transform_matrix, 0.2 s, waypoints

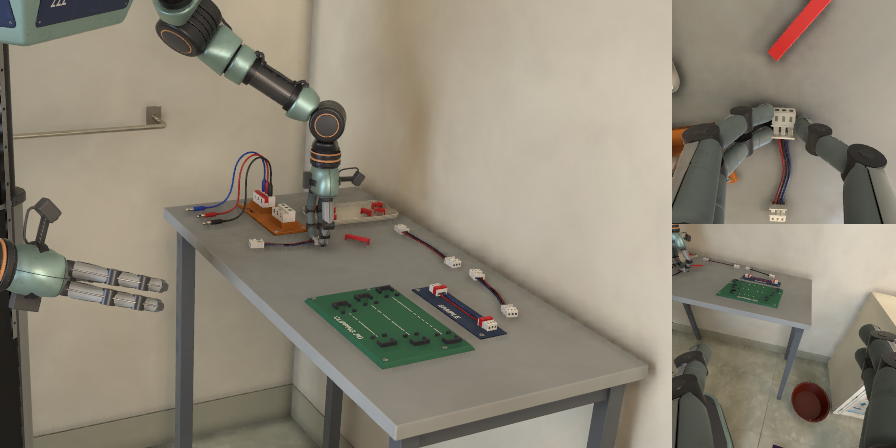R 315 -236 229, 56 76 -34, 83 -52 20, 126, tips 0 -75 146, 12 74 147, -12 74 147. L 284 565 17, 0 0 -100, 59 -80 0, 16, tips 0 17 145, 12 -16 146, -12 -17 146. Base. Camera 906 -1225 736, -29 89 -34, 94 33 6
right matrix: 0.022 0.829 0.559 0.315 0.390 -0.522 0.758 -0.236 0.920 0.201 -0.335 0.229; gripper: 0.126; thumb: 0.000 -0.075 0.146; index: 0.012 0.074 0.147; middle: -0.012 0.074 0.147
left matrix: 0.805 0.593 -0.002 0.284 0.593 -0.805 -0.004 0.565 -0.005 0.002 -1.000 0.017; gripper: 0.016; thumb: 0.000 0.017 0.145; index: 0.012 -0.016 0.146; middle: -0.012 -0.017 0.146
base: 0.000 0.000 0.000

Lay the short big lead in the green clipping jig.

left matrix: 0.805 0.593 0.011 0.285 0.593 -0.805 0.019 0.567 0.020 -0.009 -1.000 0.042; gripper: 0.001; thumb: 0.000 0.002 0.139; index: 0.012 -0.005 0.142; middle: -0.012 -0.005 0.142
base: 0.000 0.000 -0.001
